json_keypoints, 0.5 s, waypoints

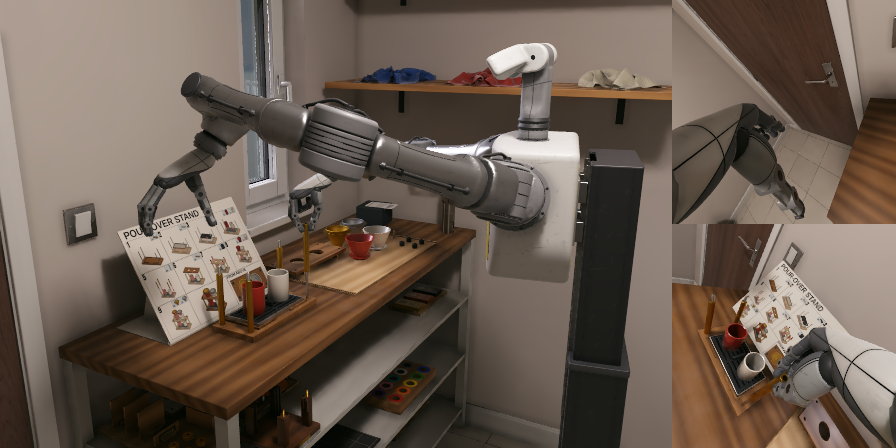R 625 -105 1087, 0 0 -100, 95 31 0, 6, tips 17 39 134, 26 62 136, 7 60 136, -11 47 60. L 676 410 1229, 0 0 -100, -71 -71 1, 104, tips 9 10 133, 25 -112 135, 7 -113 135, -11 -113 131. Base. Camera -7 1433 1564, 32 -91 -27, -94 -33 -1
{"right": {"points": [625.2, -105.4, 1207.2, 612.8, -108.9, 1087.2, 637.3, -101.0, 1087.2], "thumb": [16.7, 39.3, 134.4], "index": [26.3, 62.1, 135.6], "middle": [7.0, 60.5, 135.6], "ring": [-10.8, 46.7, 60.3]}, "left": {"points": [676.8, 410.0, 1348.9, 632.6, 365.8, 1229.3, 720.2, 453.2, 1228.6], "thumb": [8.8, 9.9, 133.1], "index": [24.9, -112.5, 134.8], "middle": [6.5, -112.6, 135.3], "ring": [-11.4, -113.1, 131.3]}, "base": [0.0, 0.0, 0.000]}

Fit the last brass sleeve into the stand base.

{"right": {"points": [624.2, -105.6, 1133.6, 614.7, -108.2, 1013.6, 633.7, -102.1, 1013.7], "thumb": [15.7, 51.5, 130.4], "index": [24.7, 56.3, 133.3], "middle": [6.6, 53.7, 132.6], "ring": [-10.8, 46.8, 60.3]}, "left": {"points": [676.8, 409.8, 1348.9, 632.6, 365.9, 1229.2, 720.1, 453.3, 1228.7]}, "base": [0.0, -0.1, 0.000]}
